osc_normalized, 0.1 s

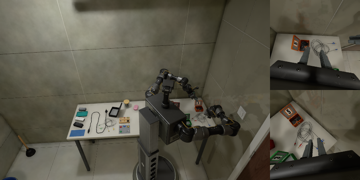R 615 -54 968, 51 33 -80, 54 -84 0, 16. L 635 164 1019, 52 -38 -77, -60 -80 -1, 34. Base. Camera -630 -816 2318, 35 71 -61, 88 -47 -4

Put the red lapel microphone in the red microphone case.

[0.036, 0.079, -0.103, -0.015, 0.031, 0.027, 0.71, 0.105, -0.064, -0.097, 0.007, 0.012, -0.077, 0.39, 0.000, 0.000, 0.000]
